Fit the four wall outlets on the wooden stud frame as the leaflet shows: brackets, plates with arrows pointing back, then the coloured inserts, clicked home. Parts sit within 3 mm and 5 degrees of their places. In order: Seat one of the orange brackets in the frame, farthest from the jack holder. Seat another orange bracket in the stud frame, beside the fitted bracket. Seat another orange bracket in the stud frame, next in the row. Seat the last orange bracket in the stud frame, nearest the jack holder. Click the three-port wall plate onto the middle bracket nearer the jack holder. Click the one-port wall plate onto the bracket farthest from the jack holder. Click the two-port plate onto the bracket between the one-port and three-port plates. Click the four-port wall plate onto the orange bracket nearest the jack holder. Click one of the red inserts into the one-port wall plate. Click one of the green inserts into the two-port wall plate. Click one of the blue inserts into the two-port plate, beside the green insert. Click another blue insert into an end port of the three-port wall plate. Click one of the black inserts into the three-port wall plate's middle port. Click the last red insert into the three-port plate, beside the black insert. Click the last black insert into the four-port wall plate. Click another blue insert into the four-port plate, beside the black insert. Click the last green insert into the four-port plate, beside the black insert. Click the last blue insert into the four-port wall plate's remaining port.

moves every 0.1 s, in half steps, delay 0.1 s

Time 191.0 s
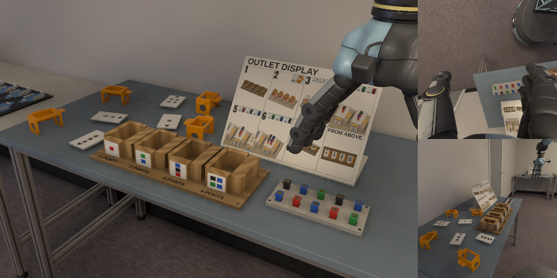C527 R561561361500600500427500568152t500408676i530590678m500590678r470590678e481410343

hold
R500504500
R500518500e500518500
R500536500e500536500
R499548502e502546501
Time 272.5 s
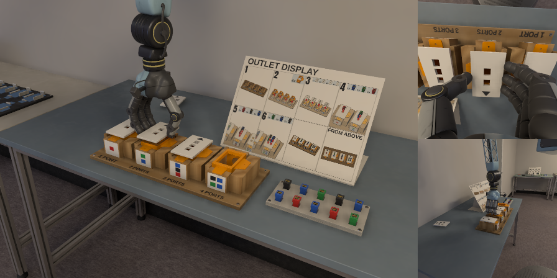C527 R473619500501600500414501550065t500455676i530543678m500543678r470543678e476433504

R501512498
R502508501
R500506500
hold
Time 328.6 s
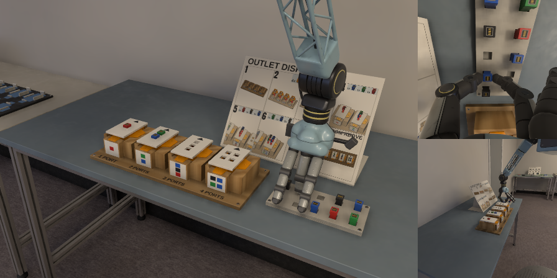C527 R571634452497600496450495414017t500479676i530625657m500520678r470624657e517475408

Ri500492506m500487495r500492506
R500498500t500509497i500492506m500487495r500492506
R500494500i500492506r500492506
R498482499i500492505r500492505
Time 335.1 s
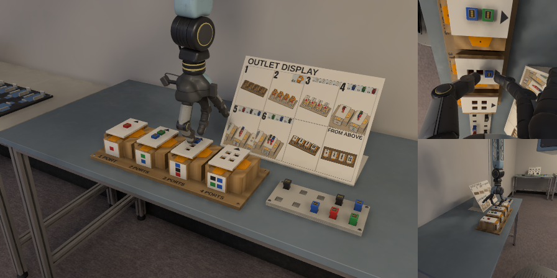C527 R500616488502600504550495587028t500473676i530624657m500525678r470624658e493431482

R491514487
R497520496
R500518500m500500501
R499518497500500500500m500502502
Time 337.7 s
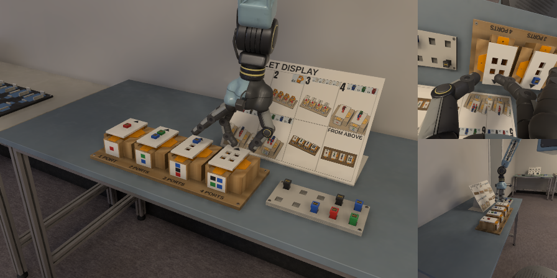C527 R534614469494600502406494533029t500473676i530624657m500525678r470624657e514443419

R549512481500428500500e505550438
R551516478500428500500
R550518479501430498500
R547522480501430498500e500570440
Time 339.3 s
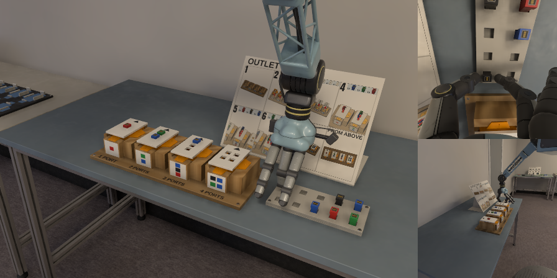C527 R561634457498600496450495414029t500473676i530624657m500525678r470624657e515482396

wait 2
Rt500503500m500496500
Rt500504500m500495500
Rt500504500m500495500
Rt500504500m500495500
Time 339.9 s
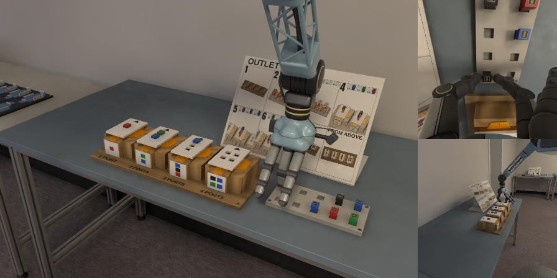C527 R561634457498600496450495414023t500475675i530624657m500522678r470624657e515482396

Rt500504501m500496500
Rt500501501m500499500
Rt500503499i500499501m500494498r500499501
Rt500506497i500494505m500488495r500494505
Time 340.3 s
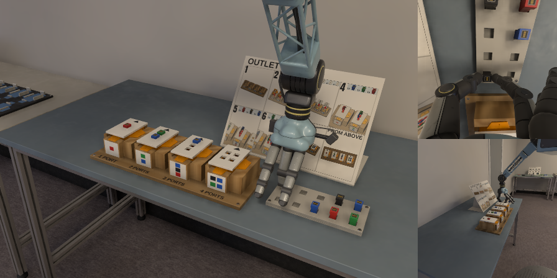C527 R561634457498600496450495414018t500478676i530624657m500519679r470624657e515482396

Rt500508496i500493506m500485494r500493506
Ri500492506r500492506
R500498500t500509497i500492506m500486495r500492506
R500494500i500492506r500492506
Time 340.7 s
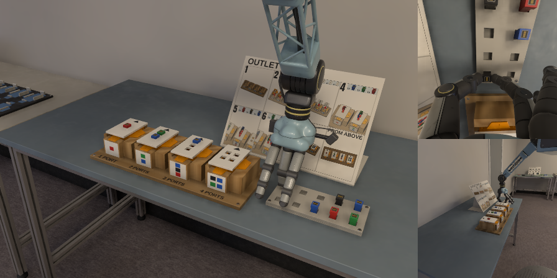C527 R561634457498600496450495414015t500479675i530616664m500517677r470616664e515482396

R499482502i500492505r500492505
R497468501500498500500i500492505r500492505
R492456503500488500500i500492505r500492505
R483450507500476500500i500492505r500492505
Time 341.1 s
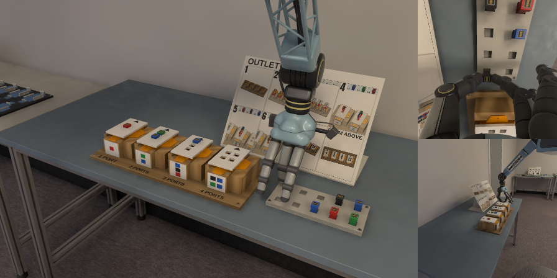C527 R561629458498600496451495413015t500479675i530606670m500517678r470606671e515479395

R469454514499458502500
R456460519499436502500
R445468522500422500500
R441472525500416500500
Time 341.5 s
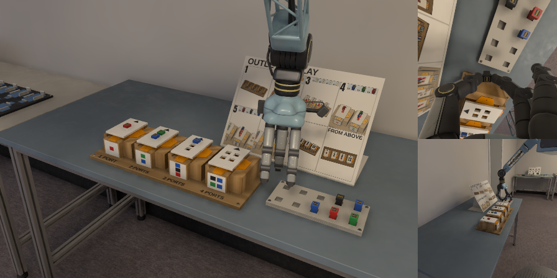C527 R554620461500600495487495401015t500479675i530600675m500517678r470600675e515469393

R439474526499414502500e498470499
R438476528499412502500
R439478526502412501500
R438480528501414503500
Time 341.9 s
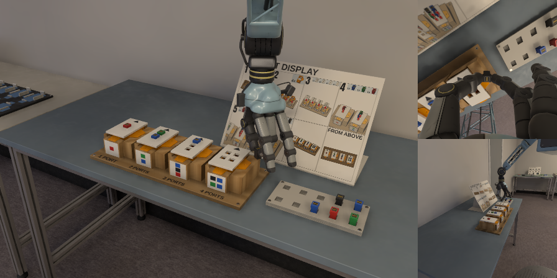C527 R540614467503600496551495414015t500479675i530600675m500517678r470599675e515462394

R436482527499414502500
R438486528499412502500e500476518
R439490526501412503500e500482513
R439490526501412503500e501480525
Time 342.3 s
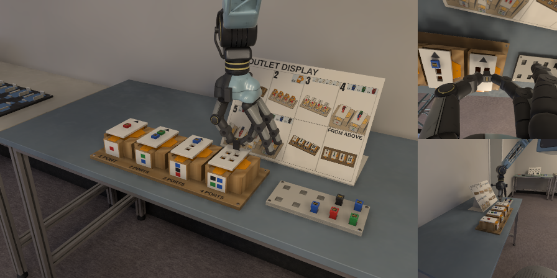C527 R527611473505600498593495464015t500479675i530600675m500517678r470599675e515455398

R439490526502412501500e501476531
R437492525500414500500e501476536
R437490525499414502500e500476542
R439490526499414502500e500476542
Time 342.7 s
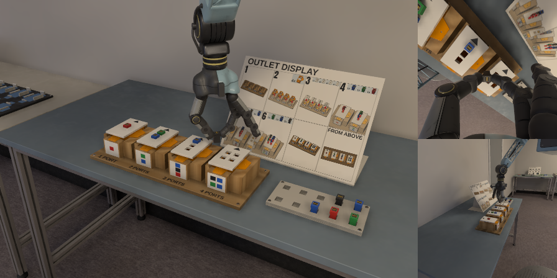C527 R513609478505600502596495529015t500479675i530600675m500517678r470599675e515450404

R443492526499416502500e499476548
R447492523499424502500e498476550
R457494520501440503500e497480539
R472496511502460501500e497486525
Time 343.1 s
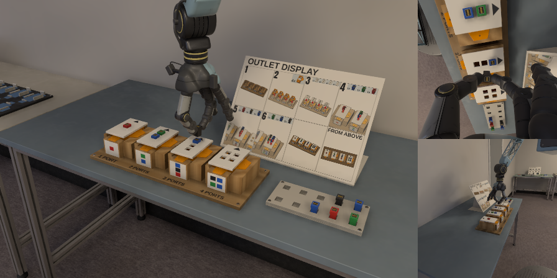C527 R501607484503600504562496578015t500479675i530600675m500517678r470599675e515445415

R485496504500478500500e498492513
hold
R499500502
hold
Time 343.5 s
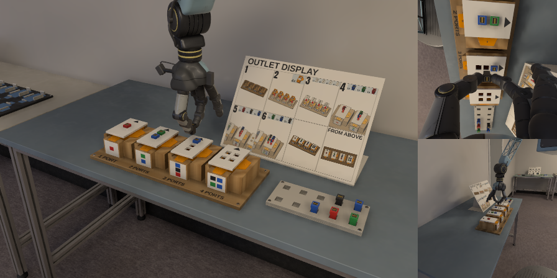C527 R499607485502600504550495586015t500479675i530600675m500517678r470599675e515443418

hold
hold
R502518501501500503500
R502534501503500504500
R503538499503500504500
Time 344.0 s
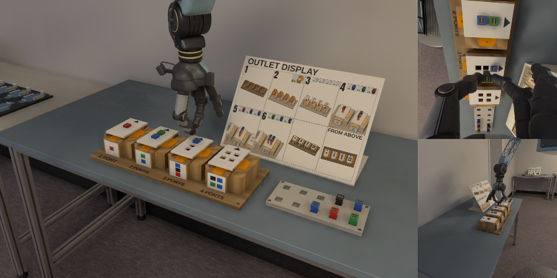C527 R499608485501600504551496586015t500479675i530600675m500517678r470599675e515444418

R501530498
R498522499e504526495
R500516500
R500510500
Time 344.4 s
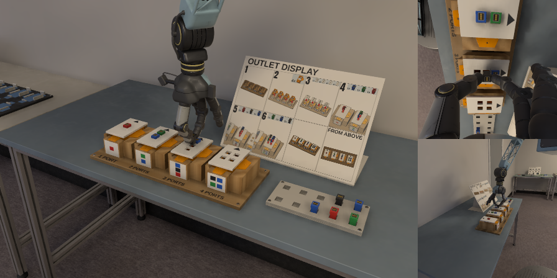C527 R499615485500600505551496586015t500479675i530600675m500517678r470599675e516451418

R500506500
hold
R500502500
hold
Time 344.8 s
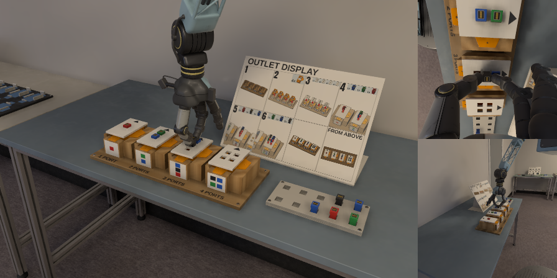C527 R499617485500600505551495586015t500479675i530600675m500517678r470599675e516452418

hold
Rt500507498m500490497
Rt500502499m500497499
Rt500499500m500501500
hold
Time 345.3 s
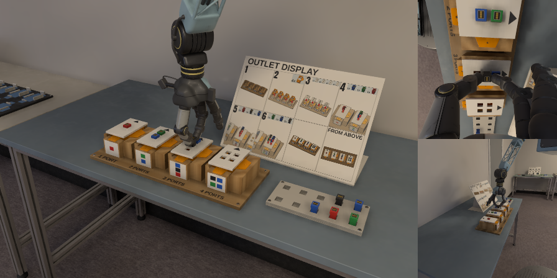C527 R499617485500600505551495586015t500478675i530600675m500517678r470599675e516452418

Rt500499500m500501500
Rm500501500
Rt500498500m500503500
hold
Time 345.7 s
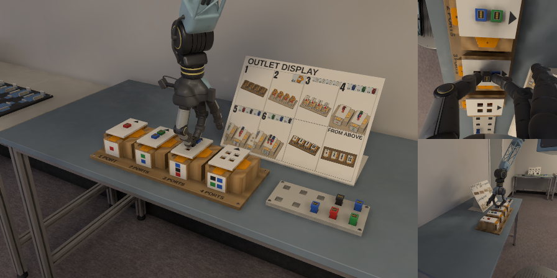C527 R499617485500600505551495586018t500477676i530600675m500518678r470599675e516452418

Rm500503500
Rt500500499
Rt500501499
Rt500501500m500500501
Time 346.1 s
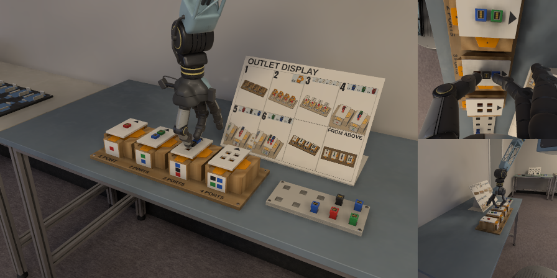C527 R499617485500600506551495586022t500476675i530600675m500521678r470599675e516452418

Rm500499500
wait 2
R499494497t500499500m500501500
R495488493t500498500m500502500
R486490482499500497500i500509494m500504500r500509494
R478500472498498495500t500498500i500515491r500515491
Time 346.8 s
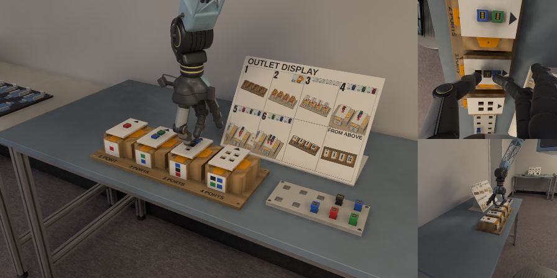C527 R498615484500600505551495586024t500475675i530600675m500522678r470600675e516451418

R484510479i500519487r500519487
R494518490i500514490r500514490e503522488
R501520498i500506495r500509493
R501518498t500499500i500505496m500501501r500508493
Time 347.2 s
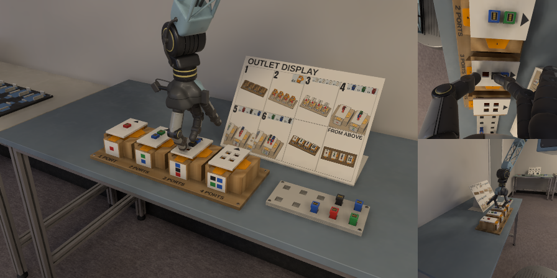C527 R496617480502600505550494587027t500474675i530618663m500524676r470618663e516453415

Ri500504496m500502502r500505496
Rm500502503
Ri500503497m500503504r500501499
R499514497497502501500
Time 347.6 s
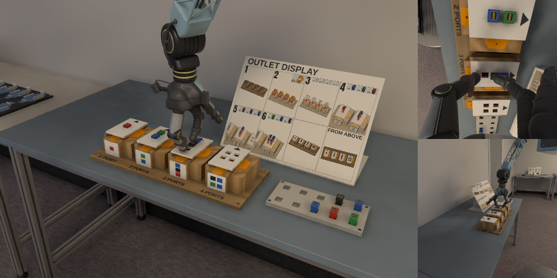C527 R496618481503600506550493586027t500473675i530620661m500523675r470624658e517454414

Rm500504505
Rm500505505
Ri500505496
R500516496m500506505e500494538
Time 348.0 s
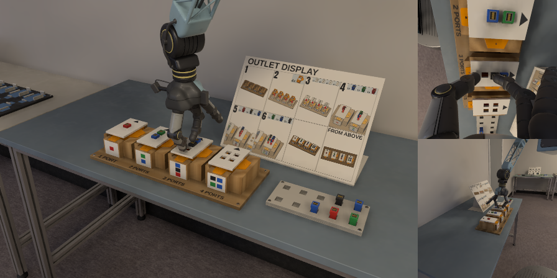C527 R496617481504600506550493586026t500473675i530621660m500522677r470624658e517454413

Ri500502498m500507505e498480561
Re495472575
Rm500508505e493478574
Re492476578
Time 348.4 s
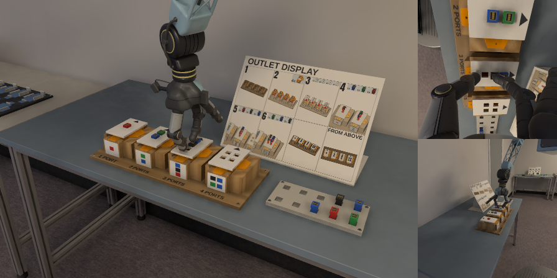C527 R496617481504600507550492586026t500473675i530624658m500522677r470624658e516449421

Rm500509505e490480577
Rm500509504e489484574
Rm500510504e487486574
Re486488575
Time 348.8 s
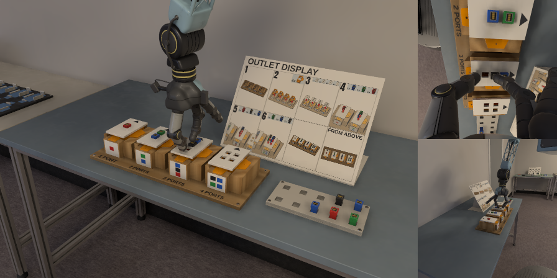C527 R496617481504600507550492586027t500473675i530624658m500523677r470624658e514443432

Rm500511505e485490573
Re484492575
Re483494572
Rm500512505e483496567
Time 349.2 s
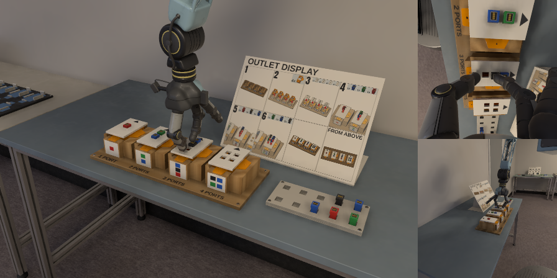C527 R495617481503600507550492586027t500473675i530624658m500523678r470624658e511439442

Re482498565
Re483500563
R503518499m500513505e483502563
Re483502558
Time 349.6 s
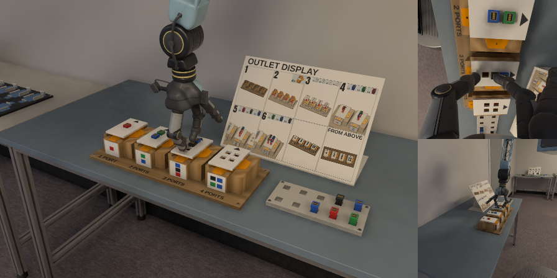C527 R495617480503600507550493586027t500473675i530624658m500524678r470624658e509437450

R503514499e483502554
R504506497m500514505e483496545
R510496494e483486536
R524482487e482474524
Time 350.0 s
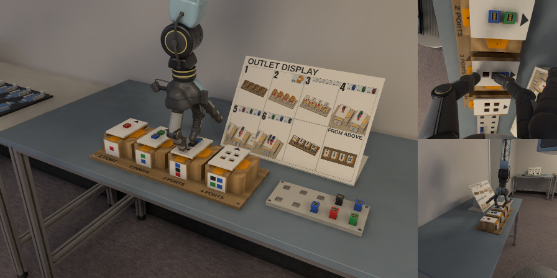C527 R495617480503600506550493586029t500473675i530624658m500525679r470624658e506435456

R544476477e486468511
R568478459m500493497
R589488447i500501499m500490496r500501499
R603500438m500491496
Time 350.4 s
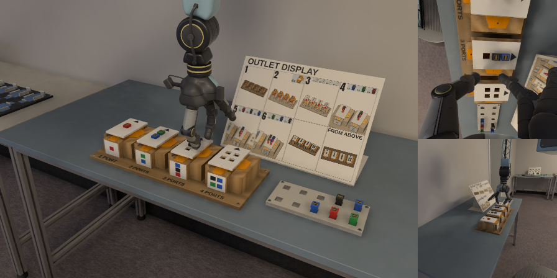C527 R507613473503600505550494586036t500473675i530624658m500532681r470624658e504429457

R609506434m500495498
R610508433
R610512433m500499500
R609518434e517534477
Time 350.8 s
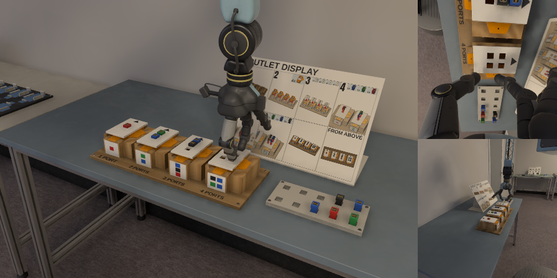C527 R530614459502600505550495586029t500473675i530625657m500525678r470625657e506431452

R608520436e518544480
R608522436e520550476
R609522434e521556475
R609524434
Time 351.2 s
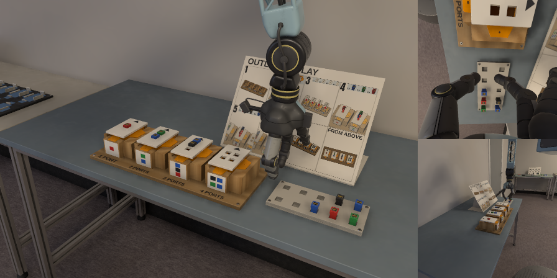C527 R554618445502600505550495586029t500473675i530625657m500525678r470625657e510440447

R605524437
R600526439
R584532449
R563540461
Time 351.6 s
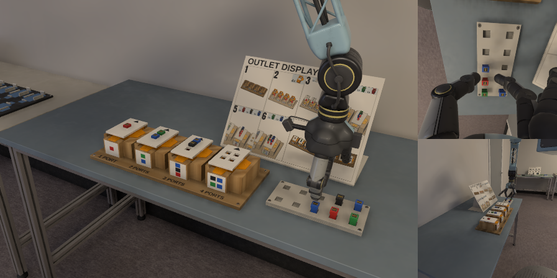C527 R576624432501600505550495586029t500473675i530625657m500525678r470625657e515454441

R537542478
R515540492
R503532499
R499520502
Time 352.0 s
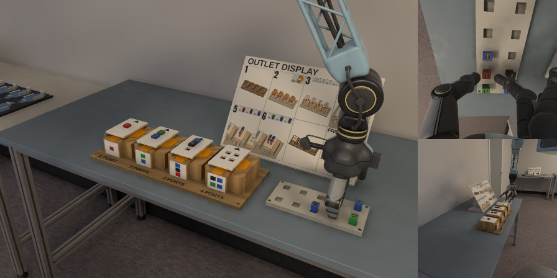C527 R583632428502600505551495586029t500473675i530625657m500525678r470625657e517468437

R499510502
hold
R500500500
hold
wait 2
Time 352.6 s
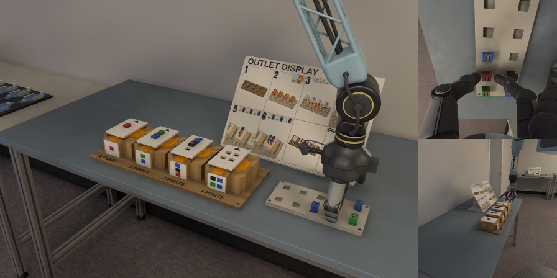C527 R583634428502600505551495586029t500473675i530625657m500525678r470625657e517470436

R499500502
R496500503
hold
hold
hold
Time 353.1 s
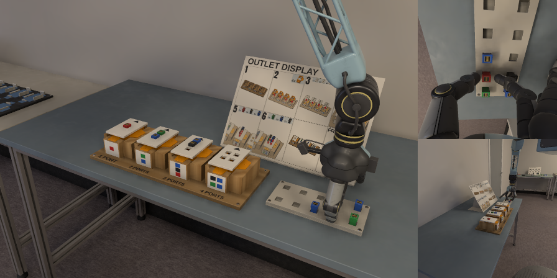C527 R583634428503600505551495586029t500473675i530625657m500525678r470625657e517470436

Rt500502500m500497500
Rt500504500m500495500
hold
Rt500504500m500495500
Rt500504500m500496500
Rt500504500
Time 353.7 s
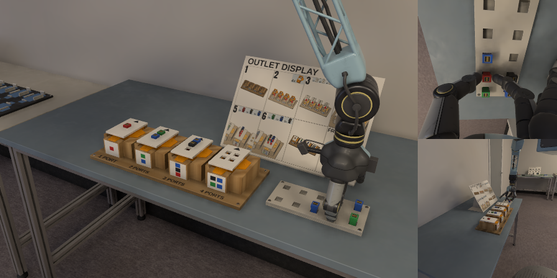C527 R583634428502600505551495586020t500477675i530625657m500520678r470625657e517470436

Rt500501500m500497499r500499501
Rt500504499i500495504m500491497r500495504
Rt500507497i500493506m500486494r500493506
Rt500508497i500492506r500492506
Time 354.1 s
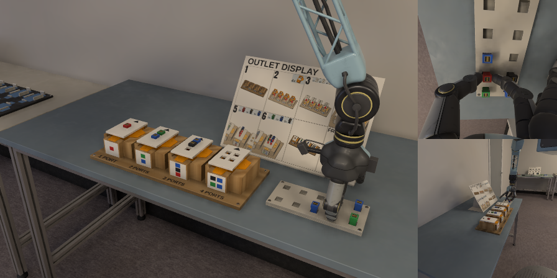C527 R583634428502600505551495586017t500478676i530624658m500518678r470623658e517470436

R500496500t500509497i500492506m500486495r500492506
R500492500i500492506r500492506
R500480500i500492505r500492505e497482510
R497464501i500492505r500492505
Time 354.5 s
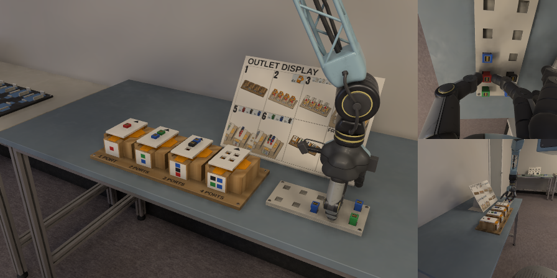C527 R583633428503600505551495586015t500479675i530614666m500517677r470613666e517469436

R488446507t500509497i500492505r500492505
R473436514i500492505r500492505
R450438530i500492505r500492505
R425448546i500492504r500494503
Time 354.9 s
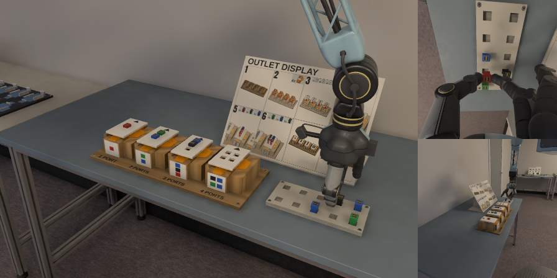C527 R580623430503600505550494586015t500479675i530604672m500517677r470603672e516458439

R406460557
R396470561
R389476565i500498501r500497501
R388476566e475444539
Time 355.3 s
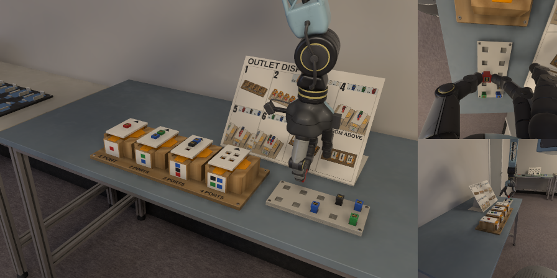C527 R562614441503600505551494586015t500479675i530596676m500517678r470597675e511440444

R391476566
R391476566
R391480566
R389484565
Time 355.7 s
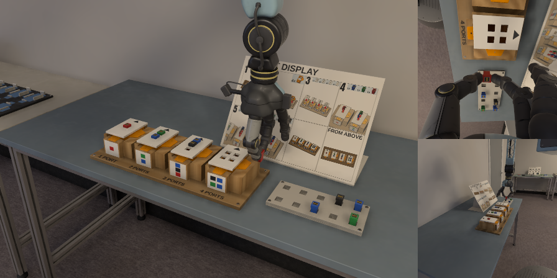C527 R538609455503600505550494586015t500479675i530595676m500517678r470595676e506428450

R389488566
R389490567
R395496563
R404502556
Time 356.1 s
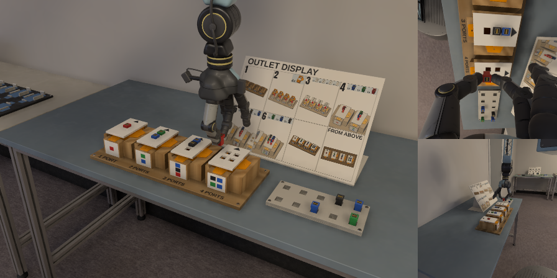C527 R514606469503600505550494586015t500479675i530595676m500517678r470595676e502422456

R424504543e497508516
R448506530
R473506516
hold
